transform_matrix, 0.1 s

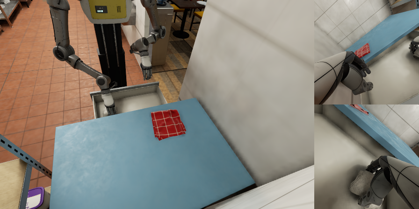R 443 -108 734, 0 0 -100, 100 4 0, 74, tips 11 6 134, 25 96 135, 6 96 135, -12 97 132. L 358 171 934, 14 0 -99, -99 1 -14, 24, tips 15 -31 134, 25 -71 135, 6 -71 135, -11 -71 131. Base. Camera 1196 -134 1642, -59 31 -75, 36 93 10
right matrix: -0.038 0.999 -0.001 0.443 0.999 0.038 -0.001 -0.108 -0.001 -0.001 -1.000 0.734; gripper: 0.074; thumb: 0.011 0.006 0.134; index: 0.025 0.096 0.135; middle: 0.006 0.096 0.135; ring: -0.012 0.097 0.132
left matrix: -0.014 -0.991 0.137 0.358 -1.000 0.014 -0.002 0.171 0.000 -0.137 -0.991 0.934; gripper: 0.024; thumb: 0.015 -0.031 0.134; index: 0.025 -0.071 0.135; middle: 0.006 -0.071 0.135; ring: -0.011 -0.071 0.131
base: 0.000 0.000 0.000

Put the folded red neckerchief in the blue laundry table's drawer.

right matrix: -0.038 0.999 -0.001 0.443 0.999 0.038 -0.001 -0.108 -0.001 -0.001 -1.000 0.759; thumb: 0.012 0.005 0.134; middle: 0.006 0.097 0.135
left thumb: 0.015 -0.031 0.135
